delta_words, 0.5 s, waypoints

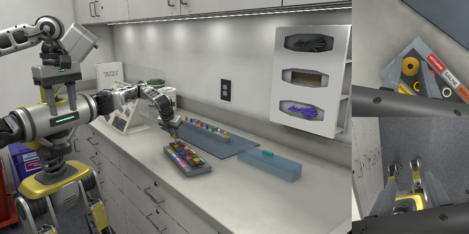R -314 204 740, 0 100 0, -63 0 -78, 47. L -23 516 1306, 24 90 37, 84 0 -55, 26. Base. Camera 610, -1 31 95, 100 4 0

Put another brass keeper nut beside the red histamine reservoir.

L right 1 down 20 away 1 tipaway 0 close 26 B500500500
